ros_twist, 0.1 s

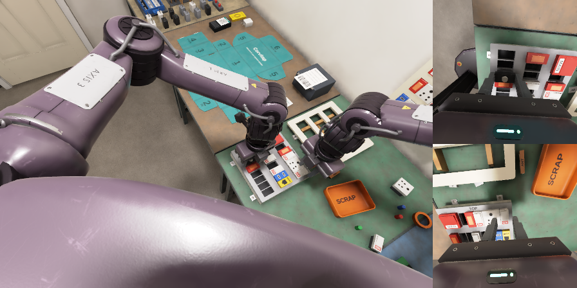R 426 -189 90, 0 1 -100, -71 -70 0, 33. L 412 -9 69, 0 0 -100, 70 -71 0, 44. Base. Camera 117 18 712, 44 14 -89, 30 -95 0

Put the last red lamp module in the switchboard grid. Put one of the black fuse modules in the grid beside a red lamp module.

right_twist: {linear: {x: -0.007, y: 0.001, z: -0.005}, angular: {x: 0.00, y: 0.00, z: 0.00}}
right_gripper: {position: 0.033}
left_twist: {linear: {x: -0.003, y: 0.006, z: -0.048}, angular: {x: 0.00, y: 0.00, z: 0.00}}
left_gripper: {position: 0.034}
cmd_vel: {linear: {x: 0.000, y: 0.000}, angular: {z: 0.00}}
